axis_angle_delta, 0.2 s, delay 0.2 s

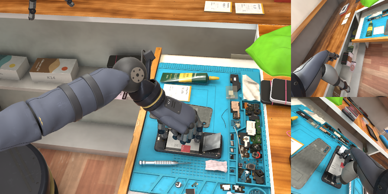R 524 -533 688, 1 1 -100, 68 -73 0, 41, tips 15 9 124, 15 88 125, 6 43 73, -10 40 65, -21 39 59. L 434 -72 866, 0 0 -100, -100 0 0, 96, tips 15 12 123, 21 -106 124, 4 -106 125, -13 -107 122, -28 -104 102. Camera 177 -951 1338, 38 62 -69, 82 -57 -6

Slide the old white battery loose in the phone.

right position: -0.1 0.1 -0.6; rotation: -0.83 0.55 0.06 0.2; gripper: 5.7; thumb: 0.2 -1.4 -0.1; index: 0.0 0.4 0.0; middle: 0.0 0.0 0.1; ring: 0.0 0.0 0.1; little: 0.0 0.0 0.1
left position: 0.0 -0.1 0.0
